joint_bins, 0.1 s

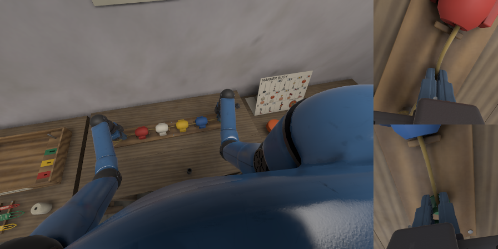R joints 26 17 80 0 -97 -107, 490 -419 50, -2 0 -100, 99 -17 -2, 13. L joints 5 25 65 10 -91 -89, 584 221 41, 1 -18 -98, -99 -10 1, 6. Torso joints 747. Base. Camera 93 -25 855, 46 -18 -87, -36 -93 0

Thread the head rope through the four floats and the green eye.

129 126 140 128 121 127 144 128 131 120 142 129 118 19 128 128 128 128
